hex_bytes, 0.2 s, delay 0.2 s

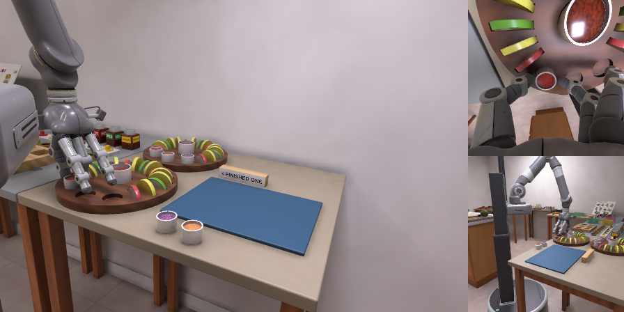R -376 282 674, 5 100 -3, 82 -5 -57, 47, tips 0 -36 176, 30 113 167, 0 34 178, -30 113 167. Base. Camera 333, 2 29 96, 100 -7 0

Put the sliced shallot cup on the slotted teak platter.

8048207018007FF80DAB68008008008008117F68008008008008127F7800800800
